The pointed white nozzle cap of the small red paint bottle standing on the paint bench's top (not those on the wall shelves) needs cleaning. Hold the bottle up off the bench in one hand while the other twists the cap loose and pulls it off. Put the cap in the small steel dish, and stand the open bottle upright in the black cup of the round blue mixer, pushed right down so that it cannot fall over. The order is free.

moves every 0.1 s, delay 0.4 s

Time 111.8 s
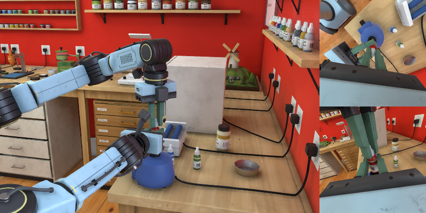C517 R500585468537509592593500463023e438580355 L498581464500600500583500556014e447549513

L499500499500445500500
L499499499500445500500
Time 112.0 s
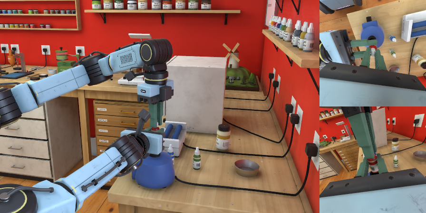C517 R500586468537510592593500463023e438580355 L498581464500600500553500585014e446548513

L499499499500445500500
L499499499500445500500e498495500
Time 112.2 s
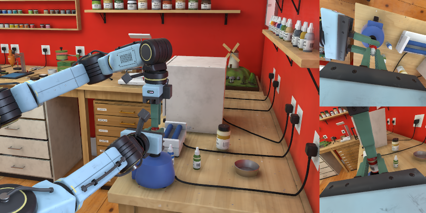C517 R500585468537509592593500463023e438580355 L498580464501600500525499597014e446547513

L499498499500445500500
L499497499500446500500
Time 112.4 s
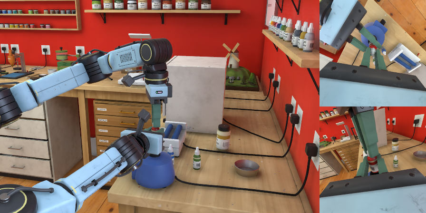C517 R500585467537509592593500463023e438580354 L498580464501600500474500597014e446546513

L499497499500452500500
L499497499500461500500e499494499
